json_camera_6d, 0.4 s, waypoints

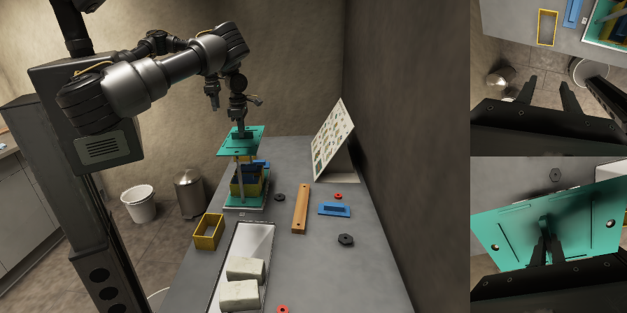R 28 -93 1096, 12 89 44, -21 46 -87, 11. L -96 -253 1378, 13 89 44, -21 46 -86, 46. Base. Camera 1486, -13 -89 -44
{"right": {"position": [0.028, -0.093, 1.096], "rotation": [0.971, -0.016, -0.240, -0.206, 0.457, -0.865], "gripper": 0.011}, "left": {"position": [-0.096, -0.253, 1.378], "rotation": [0.968, -0.016, -0.249, -0.215, 0.457, -0.863], "gripper": 0.046}, "base": [0.000, 0.000, 0.000]}

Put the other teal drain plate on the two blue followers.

{"right": {"position": [0.030, -0.083, 1.102], "rotation": [0.971, -0.017, -0.240, -0.206, 0.458, -0.865], "gripper": 0.000}, "left": {"position": [-0.097, -0.253, 1.378], "rotation": [0.968, -0.016, -0.249, -0.214, 0.456, -0.864], "gripper": 0.046}, "base": [0.000, 0.000, 0.000]}
